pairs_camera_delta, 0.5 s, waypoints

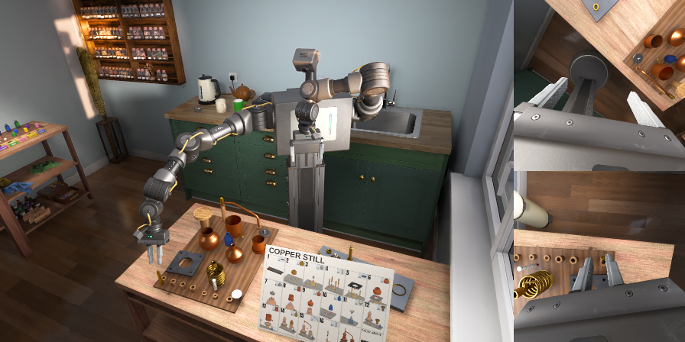R -394 348 1306, 2 99 16, -99 0 15, 23. L 213 -60 1439, 7 86 51, -100 8 0, 110. Base. Camera 1079, -7 -86 -51

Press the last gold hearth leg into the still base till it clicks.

R: position x=-3 y=+13 z=+7 rotation rx=-0.1 ry=+0.1 rz=+0.3 | L: position x=+0 y=+0 z=+0 | base forward=+0 left=+0 turn_left=+0.0
